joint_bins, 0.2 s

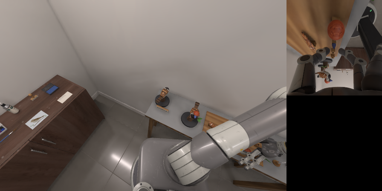R joints 59 61 -33 85 -109 -94 -56, 208 -475 925, 18 50 -85, -92 39 4, 26, tips 0 -26 176, 30 125 157, 0 23 178, -30 125 157. Torso joints 861. Base. Camera 13 161 1720, 57 4 -82, 7 -100 0

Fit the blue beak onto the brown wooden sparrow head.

128 128 128 128 128 128 128 44 128 128 128 128 128 128 128 128 128 128 128 128 128 128 128 128
